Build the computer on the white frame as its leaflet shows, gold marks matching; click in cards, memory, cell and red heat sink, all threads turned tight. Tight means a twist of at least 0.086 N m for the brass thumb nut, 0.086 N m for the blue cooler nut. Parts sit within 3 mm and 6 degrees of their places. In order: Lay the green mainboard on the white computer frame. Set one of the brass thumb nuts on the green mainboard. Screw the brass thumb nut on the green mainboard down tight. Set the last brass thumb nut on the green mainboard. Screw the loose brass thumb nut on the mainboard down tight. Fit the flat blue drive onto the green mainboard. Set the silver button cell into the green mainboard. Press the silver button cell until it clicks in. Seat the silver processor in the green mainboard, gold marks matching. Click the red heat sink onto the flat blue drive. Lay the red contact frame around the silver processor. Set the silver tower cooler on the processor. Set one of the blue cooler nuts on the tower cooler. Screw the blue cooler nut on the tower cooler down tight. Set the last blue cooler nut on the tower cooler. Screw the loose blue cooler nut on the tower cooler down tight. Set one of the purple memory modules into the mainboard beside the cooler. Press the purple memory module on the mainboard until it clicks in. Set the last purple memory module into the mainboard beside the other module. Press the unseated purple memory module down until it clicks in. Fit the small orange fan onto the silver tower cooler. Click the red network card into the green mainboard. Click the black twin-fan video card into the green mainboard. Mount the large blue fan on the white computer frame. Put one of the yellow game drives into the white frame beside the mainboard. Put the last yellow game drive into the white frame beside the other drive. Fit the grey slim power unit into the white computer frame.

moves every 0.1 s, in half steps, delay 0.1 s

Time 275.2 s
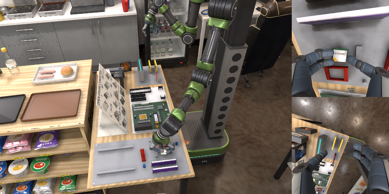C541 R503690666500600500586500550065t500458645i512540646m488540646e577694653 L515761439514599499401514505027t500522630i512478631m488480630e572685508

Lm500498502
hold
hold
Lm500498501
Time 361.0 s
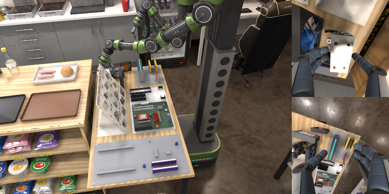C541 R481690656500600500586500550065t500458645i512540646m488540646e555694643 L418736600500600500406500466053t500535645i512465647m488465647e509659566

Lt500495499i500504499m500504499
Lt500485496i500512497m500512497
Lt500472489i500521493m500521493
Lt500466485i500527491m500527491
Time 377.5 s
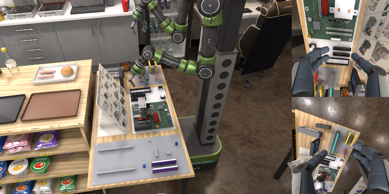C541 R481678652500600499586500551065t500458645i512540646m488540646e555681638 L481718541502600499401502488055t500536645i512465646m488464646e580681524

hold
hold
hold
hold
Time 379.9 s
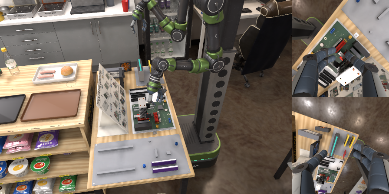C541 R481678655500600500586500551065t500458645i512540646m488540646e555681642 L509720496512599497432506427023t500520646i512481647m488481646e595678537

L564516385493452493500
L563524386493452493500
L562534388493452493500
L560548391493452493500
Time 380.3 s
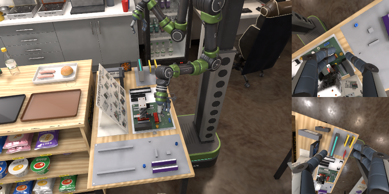C541 R481677655500600500586500551065t500458645i512540646m488540646e555681642 L520723477517599498455506411024t500521646i512480647m488480647e589679541

L556562398492454495500
L550580411493454493500
L541592426493454493500
L531596446493458493500
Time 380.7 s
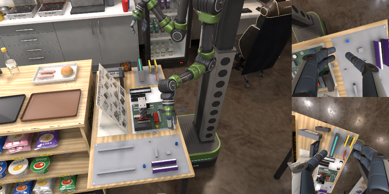C541 R481677655500600500586500551065t500458645i512540646m488540646e555681642 L529732460520598500481504402024t500521646i512480647m488480647e582680539

L520592463493462496500
L513576480495470497500
L506560490497478498500
L505540496497486498500
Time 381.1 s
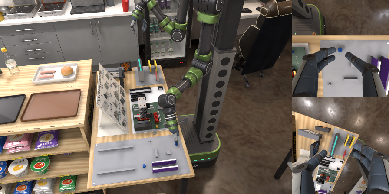C541 R481677655500600500586500551065t500458645i512540646m488540646e555681642 L534748452523597502504501400024t500521646i512480647m488480647e576681533

L501524498498492499500
hold
L502504501
hold
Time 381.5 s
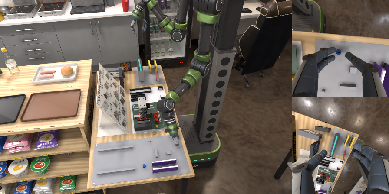C541 R481677655500600500586500551065t500458645i512540646m488540646e555681642 L534753452524597503511500401024t500521646i512480647m488480647e574681531

L502500501
hold
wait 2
L502508501
L503516502
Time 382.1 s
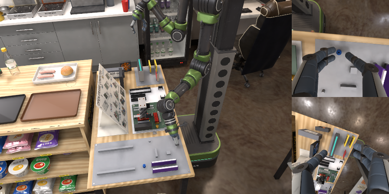C541 R481677655500600500586500551065t500458645i512540646m488540646e555681642 L534754452524597503511500401024t500521646i512480647m488480647e574681531

L503522502
L503522502
L502520501498498499500
L500514500
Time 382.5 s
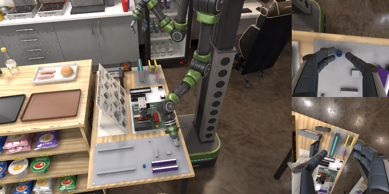C541 R481677655500600500586500551065t500458645i512540646m488540646e555681642 L534757452524597503511500401024t500521646i512480647m488480647e574681531

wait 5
L502500501
hold
hold
Lt500494500i500505500m500505500
hold
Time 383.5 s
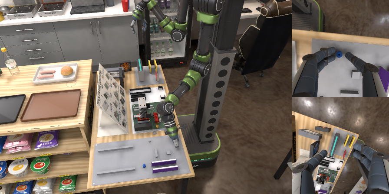C541 R481677655500600500586500551065t500458645i512540646m488540646e555681642 L534759452524597503512500401024t500521646i512480647m488480647e573681530

Lt500494500i500505500m500505500
Lt500494500i500505500m500505500
Lt500494500i500505500m500505500
Lt500494500i500505500m500505500
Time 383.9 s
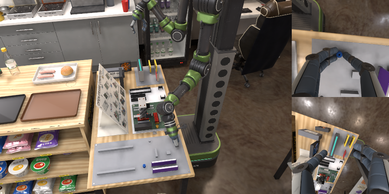C541 R481677655500600500586500551065t500458645i512540646m488540646e555681642 L534759452524597503512500401010t500513646i512486647m488486647e574681530

Lt500499500i500503500m500505500
Lt500496498i500503499m500502499
Lt500491496i500507497m500505498
Lt500486493i500510495m500508496
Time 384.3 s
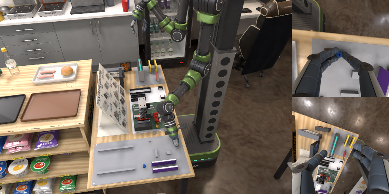C541 R481678655500600500586500551065t500458645i512540646m488540646e555681642 L534759452524597503512500401007t500511646i512488647m488488647e574681530

Lm500509496
Lt500487494i500510496m500510496
Li500511496
Lt500488495
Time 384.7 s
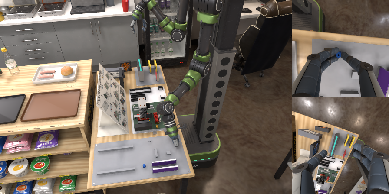C541 R481677655500600500586500551065t500458645i512540646m488540646e555681642 L534759452524597503512500401004t500509645i512488646m488489646e574681530

hold
Lt500492497i500508497m500507497
L502496501
L498484499
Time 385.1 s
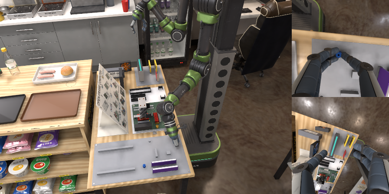C541 R481677655500600500586500551065t500458645i512540646m488540646e555681642 L534759452524597503512500401004t500510645i512489647m488489646e574681530

L491468499
L469450493
L446438488502498501500
L414438482
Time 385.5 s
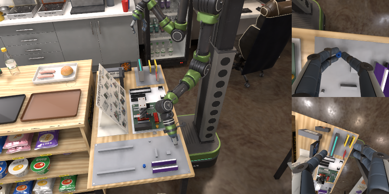C541 R481677655500600500586500551065t500458645i512540646m488540646e555681642 L531753452524597502512499401005t500510645i512489647m488489646e573681530

L389448481
L373462485500498500500
L365474494500496500500
L364482507
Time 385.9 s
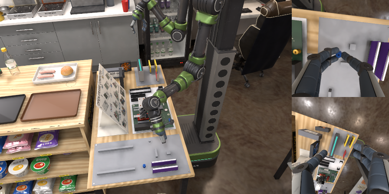C541 R481677655500600500586500551065t500458645i512540646m488540646e555681642 L513745448524597503513500401005t500510645i512489647m488489646e564680522

L363490523499496502500
L371494545501496503500
L379496566m500508497
L398496589502496501500t500490496i500509497m500509497
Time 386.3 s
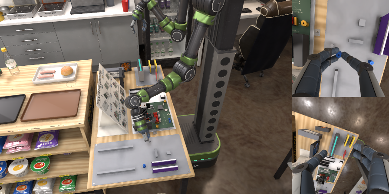C541 R481677655500600500586500551065t500458645i512540646m488540646e555681642 L490744453524597504515500401005t500510645i512489647m488489646e548676514

L415496607
L436498623500496500500t500489495i500510496
L456498632t500492497i500508497m500507497
L473498639
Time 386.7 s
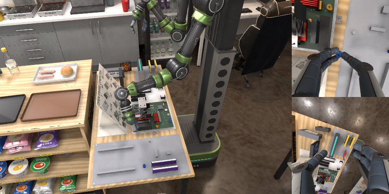C541 R481677655500600500586500551065t500458645i512540646m488540646e555681642 L475744470524597504517500401004t500510645i512489647m488489646e539673516

L487498638502496501500t500491497m500508497
L496500627t500489495i500509496
L504504611t500488495i500510496m500509496
L507508587i500511496m500510496
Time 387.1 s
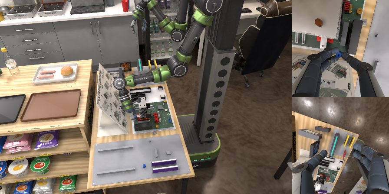C541 R481677655500600500586500551065t500458645i512540646m488540646e555681642 L472744493523597504519500402004t500510645i512489647m488489646e539675523

L508510564
L507512542t500490495i500509496m500509496
L504510524t500492497i500508497m500507497
L503506511
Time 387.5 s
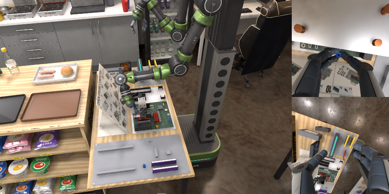C541 R481678655500600500586500551065t500458645i512540646m488540646e555681642 L473745504523597505519500402004t500510645i512489647m488489646e541676527

hold
hold
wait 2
L500500500500498500500
L500502500
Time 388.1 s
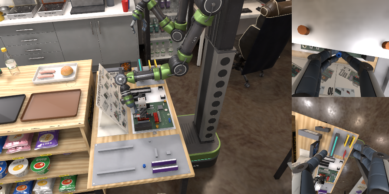C541 R481678655500600500586500551065t500458645i512540646m488540646e555681642 L473746504523597505519500402005t500510646i512489647m488489646e541676527

L498504499
L500506500
L500510500
L503512499
